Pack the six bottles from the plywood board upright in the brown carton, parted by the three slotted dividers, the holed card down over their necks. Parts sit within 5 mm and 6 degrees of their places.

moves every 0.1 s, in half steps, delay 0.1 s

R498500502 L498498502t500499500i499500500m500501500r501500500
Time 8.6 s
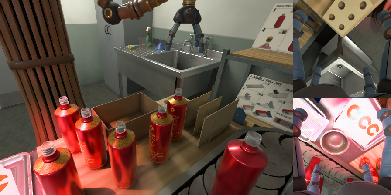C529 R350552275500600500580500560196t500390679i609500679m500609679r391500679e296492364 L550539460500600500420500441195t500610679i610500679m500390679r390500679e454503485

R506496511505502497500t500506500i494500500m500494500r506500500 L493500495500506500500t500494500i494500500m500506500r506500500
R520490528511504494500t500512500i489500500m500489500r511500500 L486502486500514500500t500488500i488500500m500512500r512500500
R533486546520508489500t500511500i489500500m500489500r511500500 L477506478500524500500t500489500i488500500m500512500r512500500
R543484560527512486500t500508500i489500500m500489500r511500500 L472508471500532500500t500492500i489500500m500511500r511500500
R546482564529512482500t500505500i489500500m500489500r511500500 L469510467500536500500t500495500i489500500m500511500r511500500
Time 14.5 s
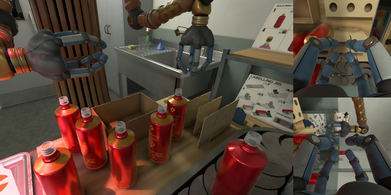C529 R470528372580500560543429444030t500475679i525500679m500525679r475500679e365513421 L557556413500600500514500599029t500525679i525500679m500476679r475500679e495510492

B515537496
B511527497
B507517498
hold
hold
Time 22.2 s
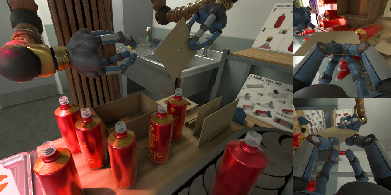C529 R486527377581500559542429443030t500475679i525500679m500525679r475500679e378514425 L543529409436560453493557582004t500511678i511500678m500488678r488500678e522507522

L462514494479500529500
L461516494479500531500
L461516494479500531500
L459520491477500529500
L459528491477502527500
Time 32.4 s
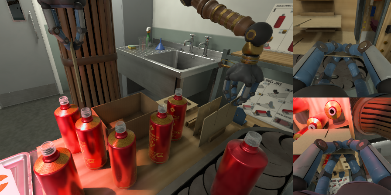C529 R439526384501600500539500592004t500489678i511500678m500512678r488501678e336471371 L602587400500600500515500599002t500511676i510501675m499489676r489498676e555480486

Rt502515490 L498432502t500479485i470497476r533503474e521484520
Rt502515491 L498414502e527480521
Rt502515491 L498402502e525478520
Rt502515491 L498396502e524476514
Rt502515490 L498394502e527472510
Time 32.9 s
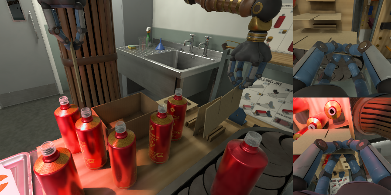C529 R439526385501600500539500592004t500489678i511500678m500512678r488501678e336472371 L602565400501600500515500599002t500511676i510501675m499489676r489499676e560477495

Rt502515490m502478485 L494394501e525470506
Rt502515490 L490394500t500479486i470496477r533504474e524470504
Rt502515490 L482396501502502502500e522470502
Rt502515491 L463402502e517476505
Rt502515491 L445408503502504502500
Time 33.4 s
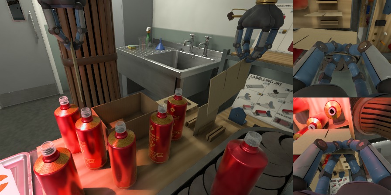C529 R439526384501600500539500592004t500489678i511500678m500512678r488501678e336472371 L599536401501600500515500599002t500511676i510501676m499489676r489499676e566471500

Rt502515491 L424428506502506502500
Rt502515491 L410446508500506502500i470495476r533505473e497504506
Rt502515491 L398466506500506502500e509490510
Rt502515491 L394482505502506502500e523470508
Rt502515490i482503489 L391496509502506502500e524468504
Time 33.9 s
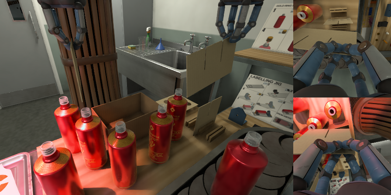C529 R439526385501600500539500592004t500489678i511500678m500512678r488501678e336471371 L577521402501600499520501598002t500511676i510501675m499489676r489499676e568470505

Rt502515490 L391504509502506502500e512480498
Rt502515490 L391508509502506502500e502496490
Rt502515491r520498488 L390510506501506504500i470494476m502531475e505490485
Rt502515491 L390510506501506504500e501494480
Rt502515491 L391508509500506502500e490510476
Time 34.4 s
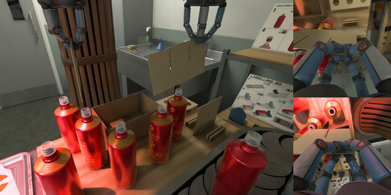C529 R439526385501600500539500592004t500489678i511500678m500512678r488501678e336472371 L548523404501600500525500597002t500511676i510501675m499489675r489499676e571465506

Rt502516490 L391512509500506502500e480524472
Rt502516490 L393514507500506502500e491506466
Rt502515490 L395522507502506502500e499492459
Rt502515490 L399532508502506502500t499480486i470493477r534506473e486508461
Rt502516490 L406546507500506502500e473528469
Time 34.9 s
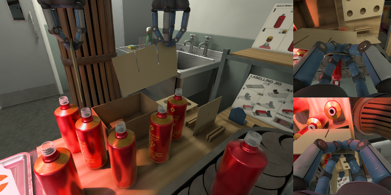C529 R439526384501600500539500592004t500489678i511500678m500512678r488501678e336472371 L519528406501600500531500595002t500511676i510501676m499489675r489499676e569467498

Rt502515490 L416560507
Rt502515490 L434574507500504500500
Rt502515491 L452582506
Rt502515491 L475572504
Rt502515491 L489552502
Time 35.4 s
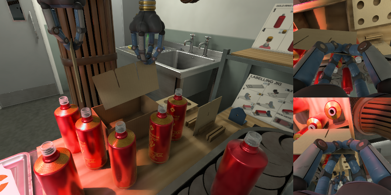C529 R439526384501600500539500592004t500489678i511500678m500512678r488501678e336471371 L501547408501600500534499594002t500511676i510501676m499489675r489499676e561476493

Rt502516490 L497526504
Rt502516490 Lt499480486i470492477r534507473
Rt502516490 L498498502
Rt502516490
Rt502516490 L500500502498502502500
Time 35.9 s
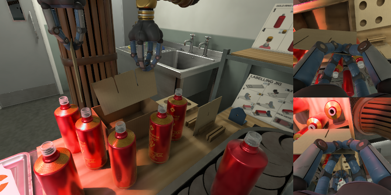C529 R439526384501600500539500592004t500489678i511500678m500512678r488501678e336471371 L501552408501600500534500594002t500511676i510501676m499489675r489499676e558479494

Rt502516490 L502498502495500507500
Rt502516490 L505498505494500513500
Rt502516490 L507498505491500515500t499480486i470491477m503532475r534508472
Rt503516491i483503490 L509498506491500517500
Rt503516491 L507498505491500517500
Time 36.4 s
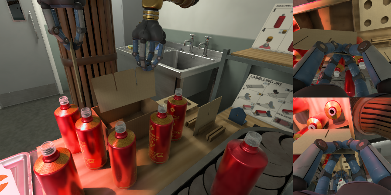C529 R439526384501600500539500592004t500489678i511500678m500512678r488501678e336471371 L501552408491599495534508594002t500511676i510501676m499489675r489499676e559479501

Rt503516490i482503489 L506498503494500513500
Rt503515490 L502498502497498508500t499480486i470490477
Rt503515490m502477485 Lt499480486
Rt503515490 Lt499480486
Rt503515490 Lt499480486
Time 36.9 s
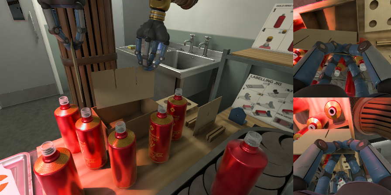C529 R439526384501600500539500592004t500489678i512500678m500512678r488501678e336471371 L502552408483598491532514594002t500511676i510501676m499489675r489499676e560480508

Rt503515490 L498500502t499480486
Rt503515490 L498514502t499480486e501498496
Rt503515490 L500530502t499480486
Rt503515490 L500534502t498480486i470489477r534509472
R501500504t503515490 L497534504t498480486
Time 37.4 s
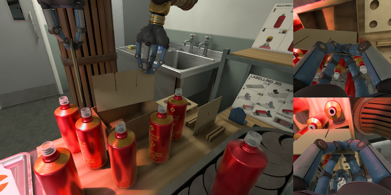C529 R439526384501600500539500592004t500489678i512500678m500512678r488501678e336471371 L503556408483598491532514594002t500511676i510501676m499489675r489499676e559481508

R516506515t503515490e524490480 L495538505498496500500t498480486
R534512528t503515490e546484465 L492544509498490500500t498480486
R554518543t503515490e569502475 L491558515500482500500t498480486
R568524556t503515490e585506475 L491572521500476500500t498480486
R573530561500502498500t503515491r519497488e591502474 L491572519500480500500t498480486m504532475
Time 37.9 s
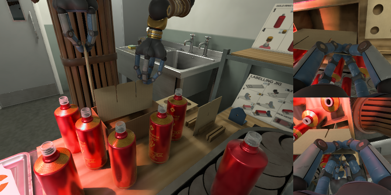C529 R450530393500600500539500592004t500489678i512500678m500512678r488501678e350471365 L501572411484598489520514597002t500511676i510501676m499489675r489499676e553488514

R570538558t503515491i483503490e586514492 L492566513498486500500t498480487
R559552548t503515491 L493558505t498480487
R546564538t503516490i482503489 L498550502t498480487i471488477
R526558525t503516490 L496536501t498480486
R508544511t503516490 L496522501t498480486
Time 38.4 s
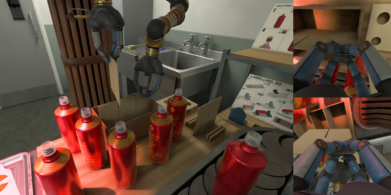C529 R465543404500600500540500592004t500489678i511500678m500512678r488501678e367476365 L500587412485598488514515598002t500511676i510501676m499489676r489499676e547492515

R500524502499502496500t503516490 Lt498480486
Rt503516490i483503489 L498500502t498480486r534510471
R498500502500500498500t503516490 Lt498480486
R498498502t503516490 Lt498480486
R498500500t503516490i483503490 Lt498480486
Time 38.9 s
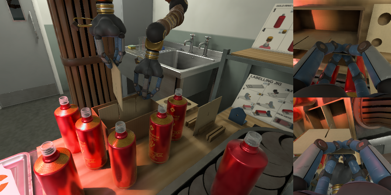C529 R466548405502600500540499591004t500489678i511500678m500512678r488501678e367478367 L500589412485598487514515598002t500511676i510501676m499489676r489499676e547493515

R498510500t503516490 Lt498480486
R498522500500498498500t503516490 Lt498480486
R496526499t503515490 Lt498480486
R496528501t503515490 Lt498480486i471487476
R498532502t503516490 Lt498480486
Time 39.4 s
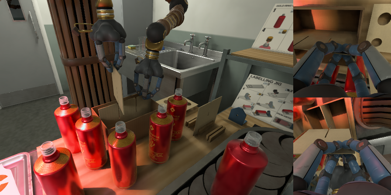C529 R466552404502600500540499592004t500489678i512500678m500512678r488501678e366479368 L500589412485598487514515598002t500511676i510501676m499489676r489499676e547493515

R498534500t503515490 Lt498481486
R498536502t503515490 Lt498481486i471487477
R498536502t503515491 Lt498481486
R494530499500492500500t503515491 Lt498481486
R490524496500484500500t503515491 Lt498481487r535511471
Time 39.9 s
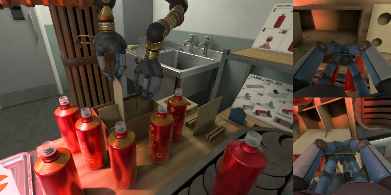C529 R465563404502600500537499593004t500489678i512500678m500512678r488501678e366481370 L500589412485598487514515598002t500511676i510501676m499489675r489499676e547493515

R489520494500480498500t503516490 Lt498481487
R487520494500476498500t503515490 Lt498481487
R487520494500476500500t503515490 Lt498481487m505532474
R489520494500480500500t503515490 Lt498481487i471486477
R492526499500488500500t503515491 Lt498481487
